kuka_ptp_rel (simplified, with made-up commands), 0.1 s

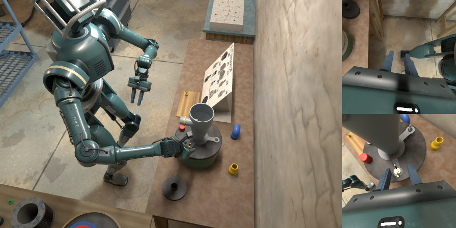R joints 63 55 -73 80 -76 48 -45, 580 -252 181, 36 55 -75, 83 -55 0, 44. L joints 43 25 -64 127 -112 77 -18, 271 -58 221, -14 -61 -78, -97 23 -1, 29. Torso joints 417. Base. Camera 624 -859 1198, -13 61 -78, 98 19 -1

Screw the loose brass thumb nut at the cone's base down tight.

R: PTP_REL {A1 0.32, A2 -0.89, A3 -0.16, A4 -0.69, A5 -0.35, A6 0.05, A7 0.35}
L: PTP_REL {A1 -0.01, A2 0.05, A3 0.03, A4 -0.03, A5 0.06, A6 -0.03, A7 -0.08}
